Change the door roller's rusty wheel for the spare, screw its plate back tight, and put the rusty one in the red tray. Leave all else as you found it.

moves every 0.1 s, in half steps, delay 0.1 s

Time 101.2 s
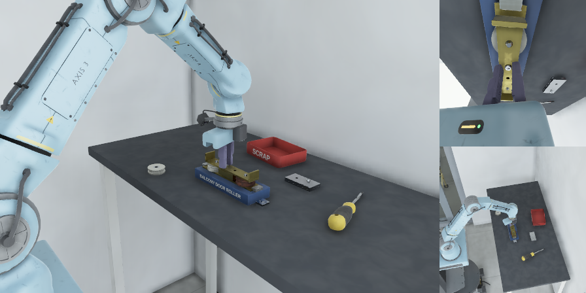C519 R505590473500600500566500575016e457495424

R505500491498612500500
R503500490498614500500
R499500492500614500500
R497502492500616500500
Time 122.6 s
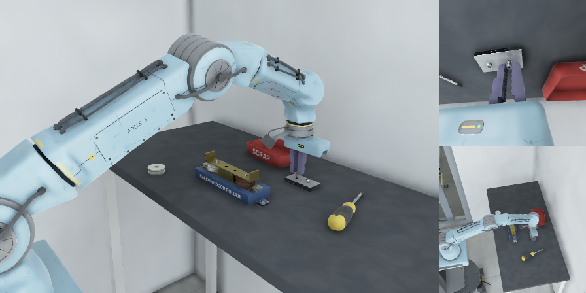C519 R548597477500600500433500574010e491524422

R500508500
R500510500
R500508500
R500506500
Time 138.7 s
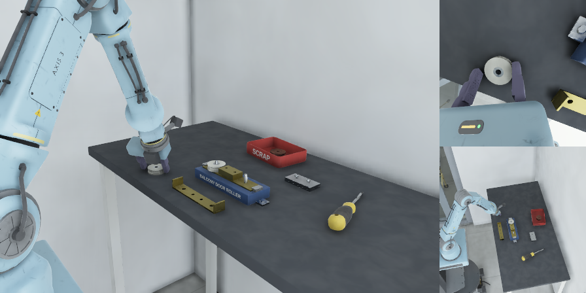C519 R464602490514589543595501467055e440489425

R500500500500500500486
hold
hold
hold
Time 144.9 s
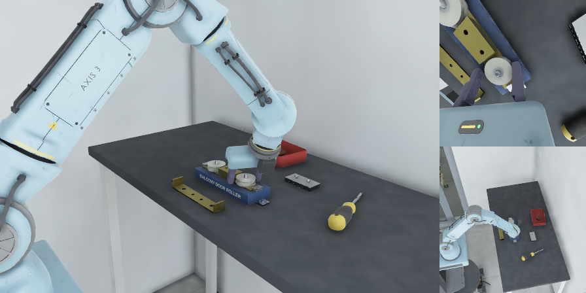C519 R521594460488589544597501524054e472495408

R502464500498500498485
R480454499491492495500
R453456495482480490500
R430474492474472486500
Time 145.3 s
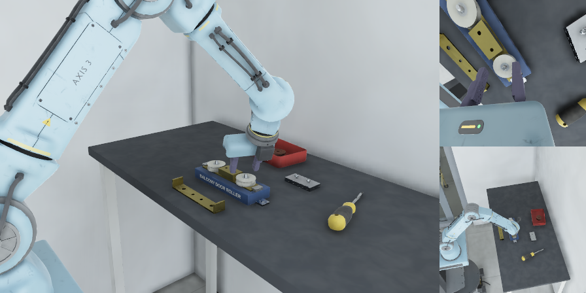C519 R518586460489591539596499528039e468492408

R418492490467468483500
R414502490465466483500
R414506490465466483500
R426526493470470486500
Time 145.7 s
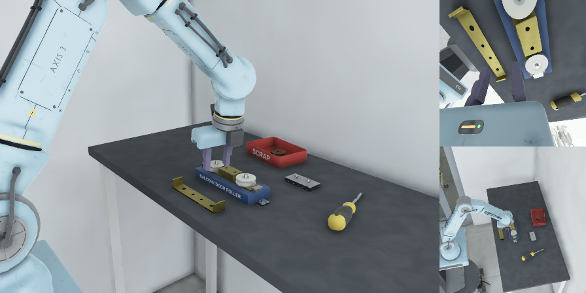C519 R500584458494599514586497551039e452485411

R443546494478476489500
R471550496487488494500
R490542497
R500524498
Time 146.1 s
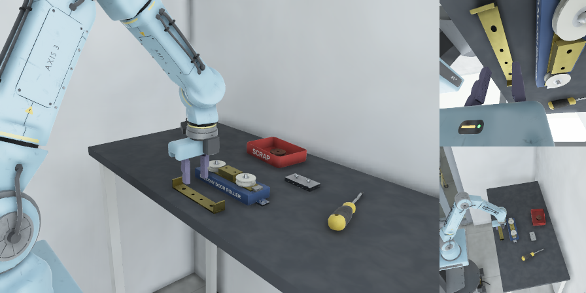C519 R490593457500600500578500563039e445486417

R500508500
hold
R500500500
hold
hold
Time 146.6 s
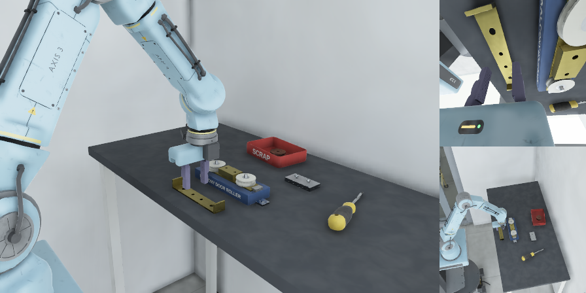C519 R490595457500600500578500563039e446487418

hold
R500516500
R500532500
R500536498
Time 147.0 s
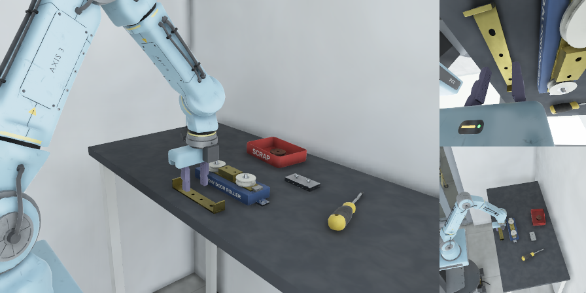C519 R490598456500600500578500563039e446487419

R497528496
R495516497
hold
hold
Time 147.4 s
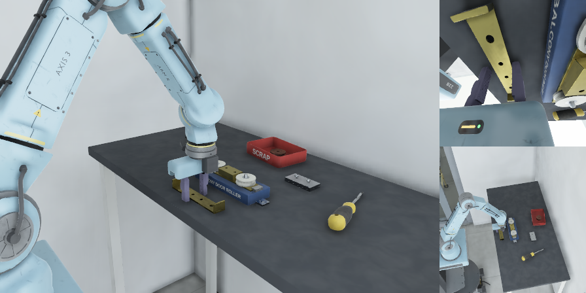C519 R490603456500600500578500563039e448490422

R500500500500500500487
hold
hold
hold
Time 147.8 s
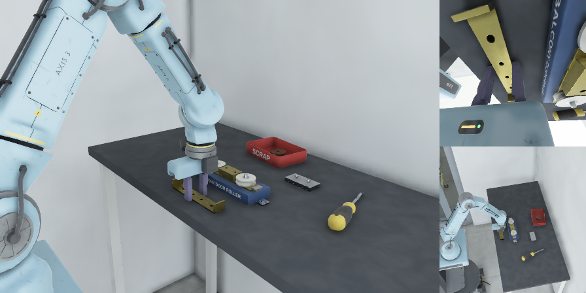C519 R490603456500600500578500563030e448490422

R500500500500500500493
hold
R500500500500500500504
hold
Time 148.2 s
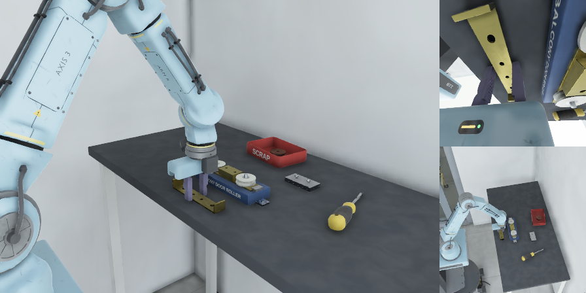C519 R490603456500600500578500563030e448490422

hold
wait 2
R500486500
R500472500
R500452500
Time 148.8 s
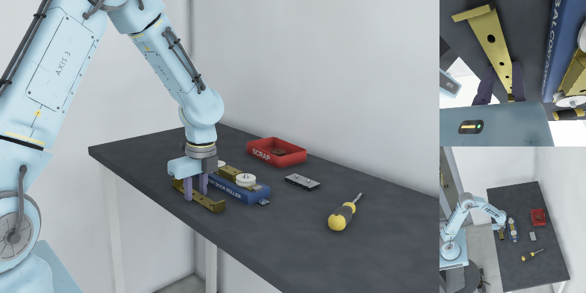C519 R490602456500600500578500563030e448489421

R502436502
R511424508
R527426522
R551452543
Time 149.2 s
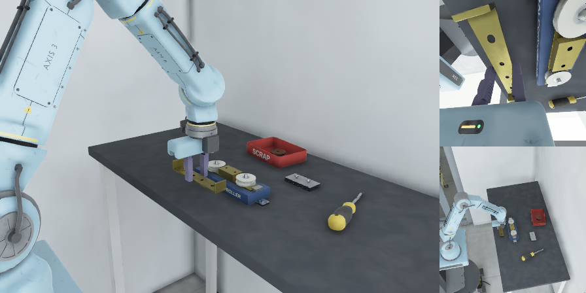C519 R491587457500600500578500563030e443484415

R569484557
R573506560
R564514551
R539526533
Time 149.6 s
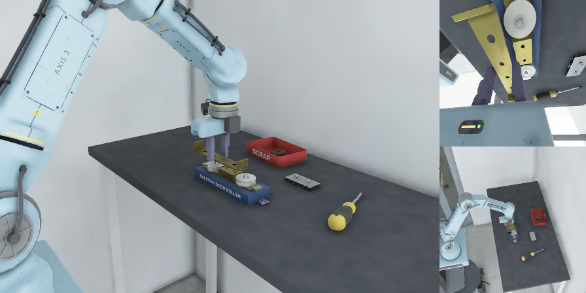C519 R504583467500600500578501563030e450490422

R514532510
R500520500
hold
hold
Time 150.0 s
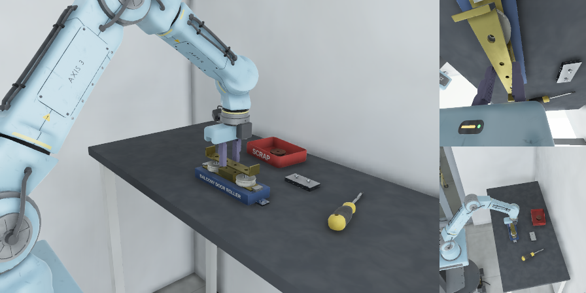C519 R509588472500600500578500563030e455496426

hold
R500502500
R500506500
R500508500
R500510500
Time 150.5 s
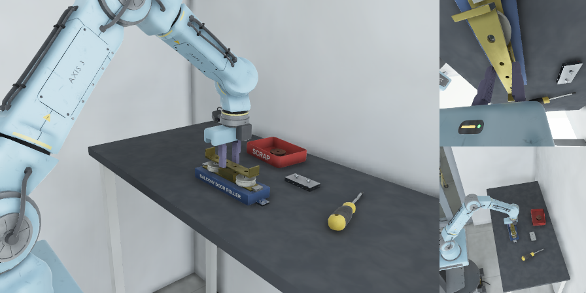C519 R509589472500600500578500563030e455496427

R500510500
R500510500
R500510500
R500510500
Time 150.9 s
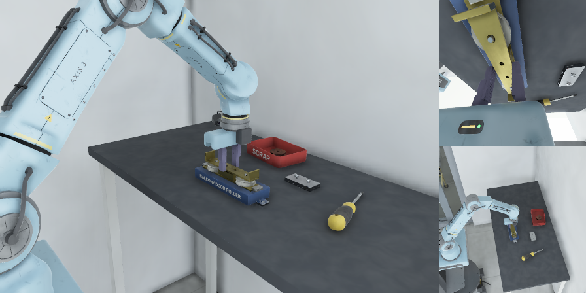C519 R509592472500600500578500563030e455497427

R500500500
hold
hold
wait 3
R500500500500500500510
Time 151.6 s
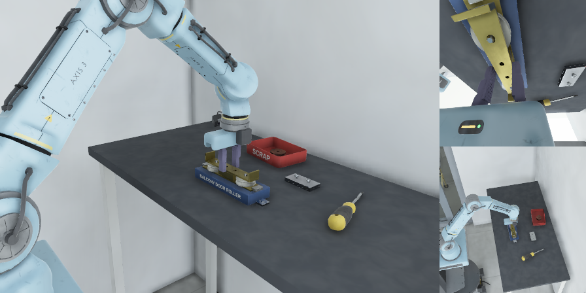C519 R509592472500600500578500563030e455497427

R500500500500500500506
hold
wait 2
R502498502
R505494503
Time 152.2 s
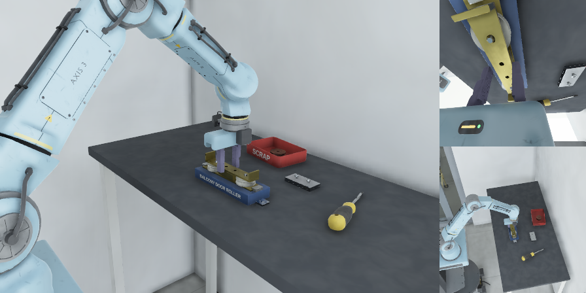C519 R509592472500600500578500563036e455497428

R505478503
R502464502500496500481
R512472502500482500500
R527492506500466500500
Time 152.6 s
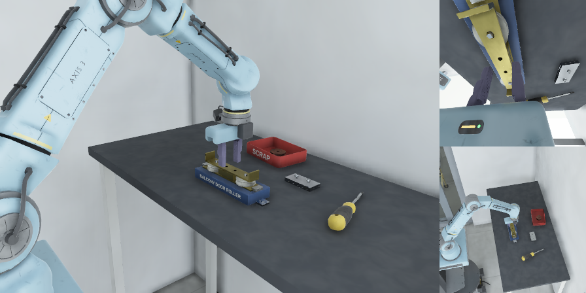C519 R510587472500600500577500564036e455496426

R546504512500444500500
R559506514502424500500
R568510512502412500500
R572512512502408500500
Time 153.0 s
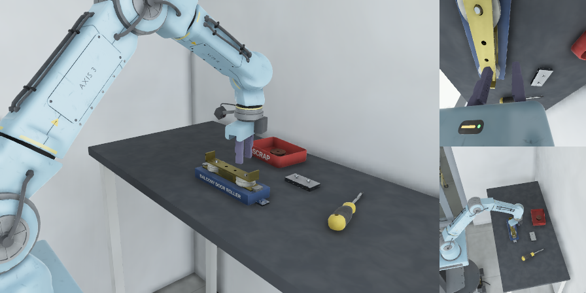C519 R519586474500600500544500590033e463500426

R574514509500408500500
R576516507500408498500
R574518507502410498500
R570518506502416500500
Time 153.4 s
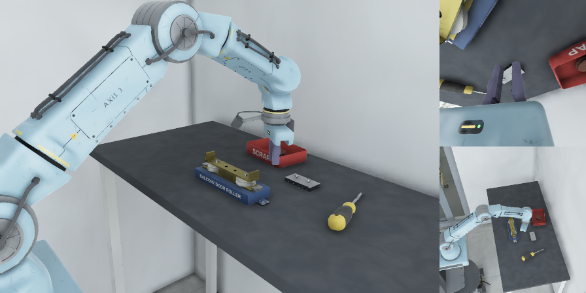C519 R535589476500600500476500597017e478511425

R553522502500438500500
R531524502500464500500
R512516502502484500500
hold
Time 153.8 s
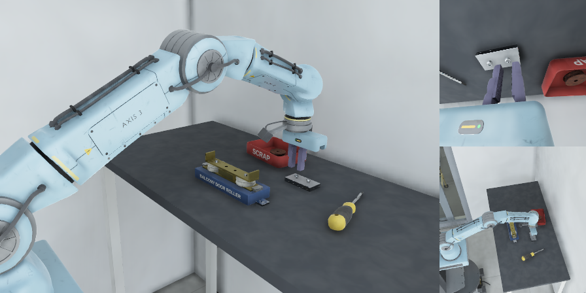C519 R547594477499600500434500575017e488523425

R500500500500500498500
hold
R500500500500500500500
hold
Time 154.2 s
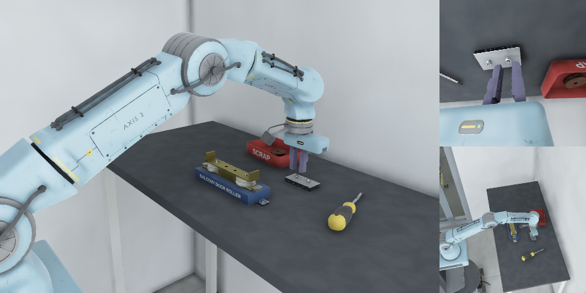C519 R547595477500600500433500574017e488523425

hold
R498508500
R498516500
R500520500
R502518498
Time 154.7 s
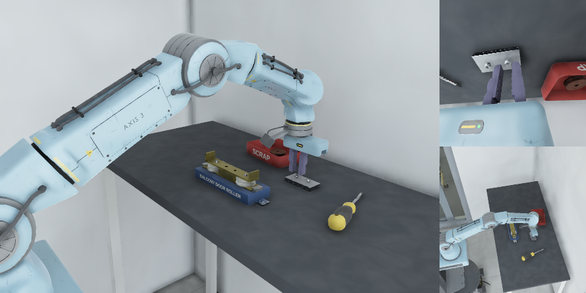C519 R547597477500600500433500574017e488524425

R501512496
R501506496500500500483
hold
R502500500
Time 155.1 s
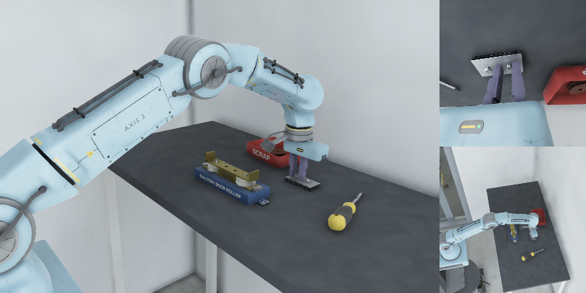C519 R547599476500600500433500574013e489524425

hold
hold
hold
R500494500
R500486500
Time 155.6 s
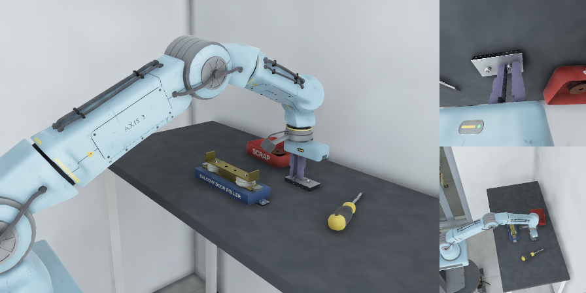C519 R548599476500600500433500574010e489525425

R500480500
R498480500500496500500
R490484499500480500500
R479488497500462500500
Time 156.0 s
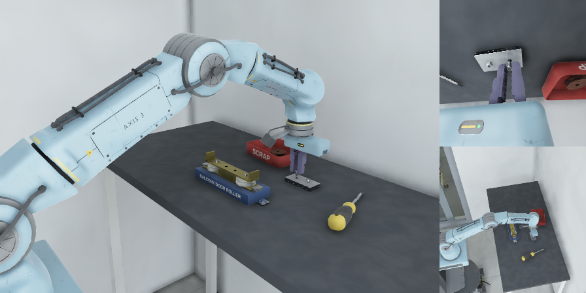C519 R548596476500600500432500573010e488523424

R467486493500436500500
R454484492500412500500
R446482492500398500500
R446482490500392500500
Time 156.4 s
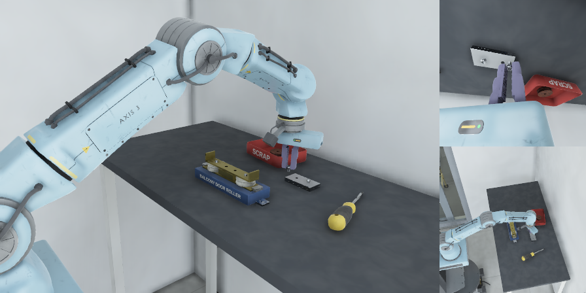C519 R541593475500600500406500535010e486516420

R448482489500390500500
R446484490502390500500
R448486491500392500500
R450486491500392500500
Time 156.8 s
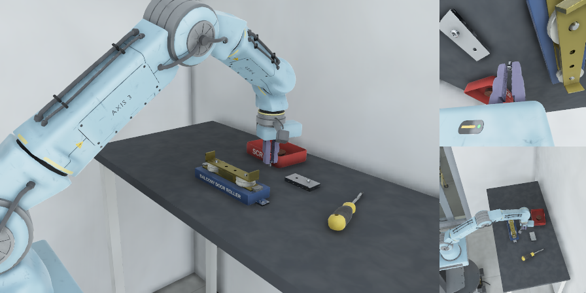C519 R529589473500600500411500454010e483507413

R450486493500392500500
R450488491500392500500e501482465
R450490493500392500500
R452490493500392502500
